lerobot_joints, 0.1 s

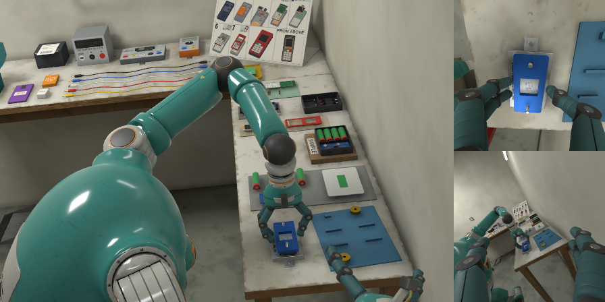R joints 36 60 43 101 -47 85 -106, 442 -342 282, 31 95 -7, 85 -31 -42, 126, tips 0 -75 146, 12 74 147, -12 74 147. L joints 128 59 -92 121 -80 74 76, 415 80 41, 0 -2 -100, 98 -20 0, 54, tips 0 36 145, 12 -36 146, -12 -36 146. Torso joints 357. Base. Camera 100 -1040 995, 15 84 -52, 97 -24 -11
{"right_j1.pos": 36.0, "right_j2.pos": 60.2, "right_j3.pos": 43.3, "right_j4.pos": 101.0, "right_j5.pos": -46.7, "right_j6.pos": 85.5, "right_j7.pos": -106.4, "right_grip.pos": 100, "right_thumb_x.pos": 0.0, "right_thumb_y.pos": -74.9, "right_thumb_z.pos": 145.6, "right_index_x.pos": 11.5, "right_index_y.pos": 73.6, "right_index_z.pos": 146.7, "right_middle_x.pos": -11.5, "right_middle_y.pos": 73.6, "right_middle_z.pos": 146.7, "left_j1.pos": 128.3, "left_j2.pos": 59.3, "left_j3.pos": -92.1, "left_j4.pos": 121.4, "left_j5.pos": -79.8, "left_j6.pos": 74.0, "left_j7.pos": 75.7, "left_grip.pos": 43, "left_thumb_x.pos": 0.0, "left_thumb_y.pos": 35.7, "left_thumb_z.pos": 145.1, "left_index_x.pos": 11.5, "left_index_y.pos": -35.7, "left_index_z.pos": 146.5, "left_middle_x.pos": -11.5, "left_middle_y.pos": -36.1, "left_middle_z.pos": 146.4, "t1.pos": 357.4, "forward.pos": 0.0, "left.pos": 0.0, "turn_left.pos": 0.0}

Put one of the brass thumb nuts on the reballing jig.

{"right_j1.pos": 36.0, "right_j2.pos": 60.2, "right_j3.pos": 43.3, "right_j4.pos": 101.0, "right_j5.pos": -46.7, "right_j6.pos": 85.5, "right_j7.pos": -106.4, "right_grip.pos": 100, "right_thumb_x.pos": 0.0, "right_thumb_y.pos": -74.9, "right_thumb_z.pos": 145.6, "right_index_x.pos": 11.5, "right_index_y.pos": 73.6, "right_index_z.pos": 146.8, "right_middle_x.pos": -11.5, "right_middle_y.pos": 73.6, "right_middle_z.pos": 146.8, "left_j1.pos": 129.7, "left_j2.pos": 59.9, "left_j3.pos": -90.9, "left_j4.pos": 121.1, "left_j5.pos": -77.6, "left_j6.pos": 75.5, "left_j7.pos": 75.0, "left_grip.pos": 45, "left_thumb_x.pos": 0.0, "left_thumb_y.pos": 37.7, "left_thumb_z.pos": 145.1, "left_index_x.pos": 11.5, "left_index_y.pos": -36.9, "left_index_z.pos": 146.5, "left_middle_x.pos": -11.5, "left_middle_y.pos": -37.3, "left_middle_z.pos": 146.5, "t1.pos": 357.4, "forward.pos": -0.2, "left.pos": 0.1, "turn_left.pos": 0.0}
